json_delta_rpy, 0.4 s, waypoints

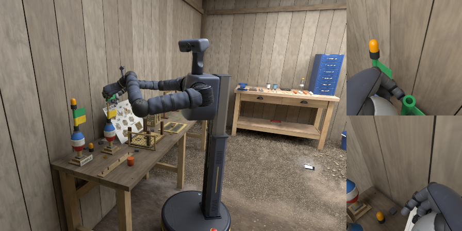R 619 -254 1054, 6 64 -77, 100 -9 0, 20, tips 15 23 124, 15 72 125, 6 43 74, -10 40 66, -21 40 60. L 617 -91 1152, 32 -58 -75, -88 -48 -1, 5, tips 15 -33 124, 15 -62 126, 7 -45 63, -10 -43 56, -22 -42 51. Base. Camera 376 1264 1428, -14 -95 -29, -99 14 2

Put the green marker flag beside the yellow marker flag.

{"right": {"position": {"x": 0.0, "y": 0.1, "z": 0.0}, "thumb": {"thumb_x": 0.5, "thumb_y": -0.5, "thumb_z": 0.0}, "index": {"index_x": -0.2, "index_y": -0.3, "index_z": -0.2}, "middle": {"middle_x": 0.0, "middle_y": 0.1, "middle_z": 0.3}, "little": {"little_x": 0.2, "little_y": 0.0, "little_z": 0.1}}, "left": {"position": {"x": 0.0, "y": 0.6, "z": -7.6}, "grip": 0.00, "thumb": {"thumb_x": 1.3, "thumb_y": -10.7, "thumb_z": -3.0}, "index": {"index_x": 1.7, "index_y": 10.5, "index_z": -3.1}, "ring": {"ring_x": -0.1, "ring_y": -0.3, "ring_z": -0.2}, "little": {"little_x": 0.4, "little_y": 0.0, "little_z": 0.0}}}
